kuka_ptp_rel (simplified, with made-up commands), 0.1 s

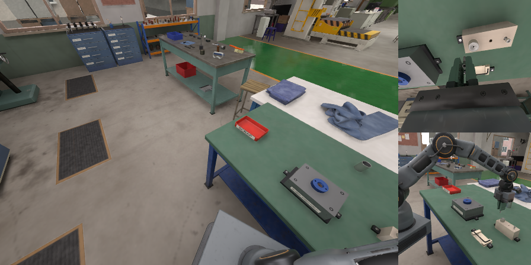R joints 50 40 76 0 64 -23, 415 -416 134, 0 1 -100, -46 -89 -1, 9. Torso joints 507. Base. Camera 10 204 684, 60 32 -73, 47 -88 0

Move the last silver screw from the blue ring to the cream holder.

PTP_REL {A1 1.14, A2 1.68, A3 -1.87, A4 -0.01, A5 0.20, A6 -1.13}
GRIP(0.3)
